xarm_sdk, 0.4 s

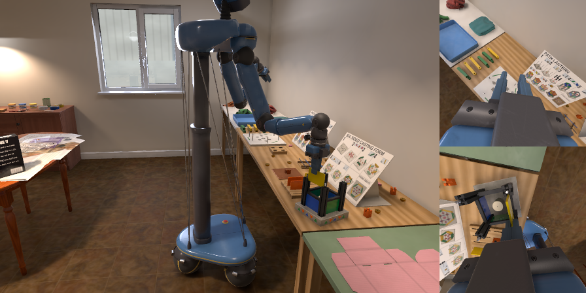R 297 -667 1023, 1 -2 -100, -97 -24 0, 3. L 481 448 1315, 66 38 -65, 50 -87 0, 26. Base. Camera -366 -1728 1523, 20 93 -31, 98 -21 1
right.set_servo_cartesian([296.6, -666.7, 1023.2, -179.9, -1.3, -75.9])
right.set_gripper_position(28)
left.set_servo_cartesian([481.3, 448.0, 1315.0, 179.9, -49.6, 30.1])
left.set_gripper_position(234)
base.move(0.0, 0.0, 0.0)

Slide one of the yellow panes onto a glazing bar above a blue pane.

right.set_servo_cartesian([297.2, -668.8, 1016.5, -179.8, 0.1, -75.8])
right.set_gripper_position(0)
left.set_servo_cartesian([481.4, 447.8, 1315.0, 179.9, -49.6, 30.0])
base.move(-0.1, 0.1, 0.0)
